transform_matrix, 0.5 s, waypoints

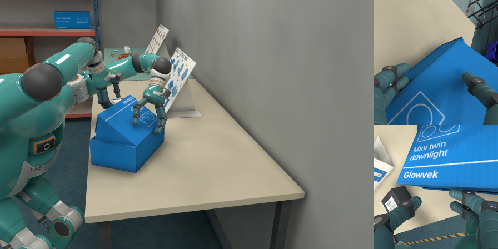R 333 177 183, 11 45 -88, 7 -89 -45, 43, tips 0 -31 145, 12 28 146, -12 30 146. L 490 141 122, 5 -63 -78, -52 -68 51, 82, tips 0 50 145, 12 -49 147, -12 -50 146. Base. Camera 1013 -863 591, -32 87 -38, 93 36 3
right matrix: 0.991 0.075 0.111 0.333 0.016 -0.891 0.454 0.177 0.133 -0.448 -0.884 0.183; gripper: 0.043; thumb: 0.000 -0.031 0.145; index: 0.012 0.028 0.146; middle: -0.012 0.030 0.146
left matrix: 0.852 -0.522 0.052 0.490 -0.379 -0.682 -0.625 0.141 0.362 0.513 -0.778 0.122; gripper: 0.082; thumb: 0.000 0.050 0.145; index: 0.012 -0.049 0.147; middle: -0.012 -0.050 0.146
base: 0.000 0.000 0.000

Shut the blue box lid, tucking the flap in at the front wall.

right matrix: 0.991 0.075 0.113 0.340 0.016 -0.891 0.455 0.178 0.135 -0.449 -0.883 0.176; gripper: 0.048; index: 0.012 0.038 0.148
left matrix: 0.846 -0.532 0.041 0.488 -0.391 -0.670 -0.630 0.141 0.363 0.517 -0.775 0.121; gripper: 0.080; index: 0.012 -0.049 0.146; middle: -0.012 -0.046 0.147
